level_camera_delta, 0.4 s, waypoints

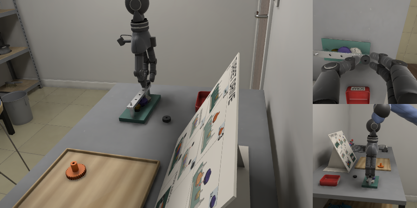R -69 376 885, 0 100 -1, 28 0 96, 27, tips 0 -25 177, 15 24 178, -15 24 178. Base. Camera 1282, -4 48 88, 100 8 0

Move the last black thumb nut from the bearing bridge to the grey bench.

R500502501500571500490t500506500i500495500m500495500 B500500500
